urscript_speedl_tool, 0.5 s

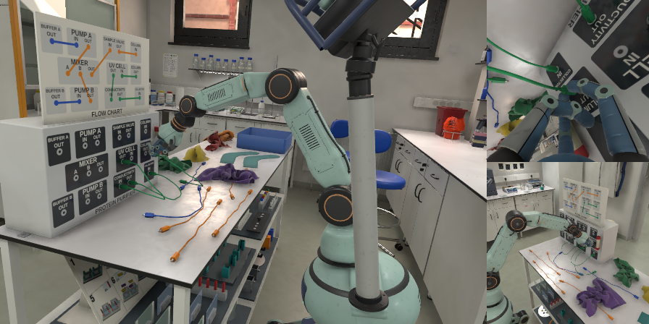R -312 304 1181, -58 77 25, -78 -62 12, 18, tips 0 28 102, 11 1 142, -11 -1 142. Base. Camera 455, 2 25 97, 100 -8 0

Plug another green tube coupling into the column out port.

speedl(in_tool([0.000, 0.003, -0.005, 0.25, 0.08, -0.07]), a=5)
rq_move(249)
set_thumb([0.000, 0.000, 0.000])
set_index([0.000, 0.000, 0.000])
set_middle([0.000, 0.000, 0.000])
set_base([0.000, 0.000, 0.000])
